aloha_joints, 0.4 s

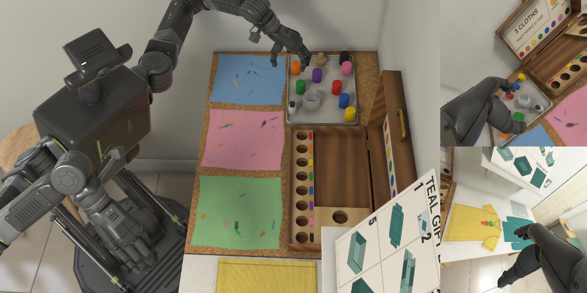R joints 135 56 -80 104 -89 98 -132, 475 -256 362, 0 0 -100, 100 0 0, 96, tips 15 -12 123, 21 106 124, 4 106 125, -13 107 122, -28 104 102. L joints 91 117 -59 121 86 -76 34, 320 536 204, -1 0 -100, -90 -44 1, 73, tips 15 -4 124, 24 -91 126, 6 -93 125, -10 -40 66, -21 -39 59. Torso joints 169. Base. Camera 1087 -566 1433, -46 45 -77, 77 64 -8
[1.585, 2.042, -1.036, 2.115, 1.494, -1.319, 0.587, 0.76, 0.015, -0.004, 0.124, 0.024, -0.091, 0.126, 0.006, -0.093, 0.125, -0.010, -0.040, 0.066, -0.021, -0.039, 0.059, 2.362, 0.973, -1.405, 1.819, -1.557, 1.707, -2.295, 1.00, 0.015, -0.012, 0.123, 0.021, 0.106, 0.124, 0.004, 0.106, 0.125, -0.013, 0.107, 0.122, -0.028, 0.104, 0.102, 0.169, 0.000, 0.000, 0.000]

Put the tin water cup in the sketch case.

[1.571, 1.969, -1.284, 1.922, 1.486, -1.037, 0.323, 0.77, 0.015, -0.002, 0.125, 0.024, -0.091, 0.125, 0.006, -0.092, 0.125, -0.010, -0.040, 0.066, -0.021, -0.039, 0.060, 2.365, 0.972, -1.404, 1.817, -1.556, 1.709, -2.296, 1.00, 0.015, -0.012, 0.123, 0.021, 0.106, 0.124, 0.004, 0.106, 0.125, -0.013, 0.107, 0.122, -0.028, 0.104, 0.102, 0.169, 0.000, 0.000, 0.000]
